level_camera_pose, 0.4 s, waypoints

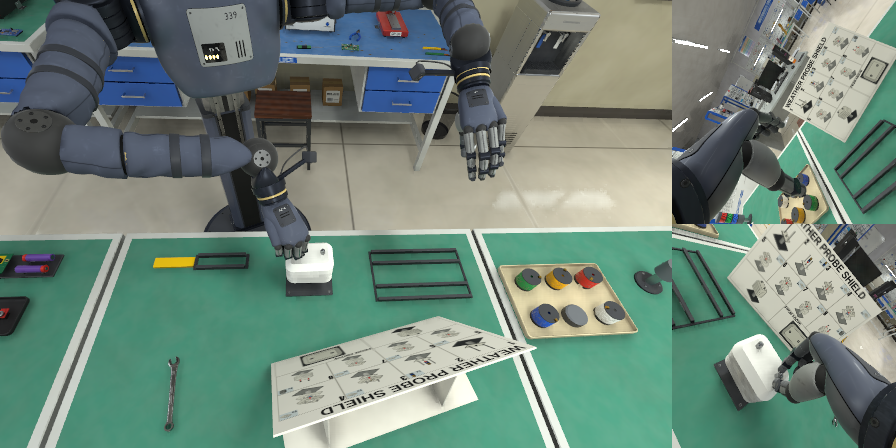R -43 608 372, 0 100 0, 56 0 -83, 3, tips 16 34 125, 16 59 126, 6 45 70, -10 42 62, -21 40 56. L 302 416 477, 27 90 -33, 15 30 94, 92, tips 15 6 124, 21 -101 125, 4 -100 126, -12 -101 122, -27 -97 106. Camera 763, 6 80 59, 100 -8 0
R489652343500600500556500417003t500500500i500500500m500500500r500500500l500500500 L575604369527590467515530594092t500500500i500500500m500500500r500500500l500500500

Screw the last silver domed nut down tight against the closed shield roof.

R489652343500600500556500417000t489502500i511497500m500500499 L575604369527590467515530594091l499497499
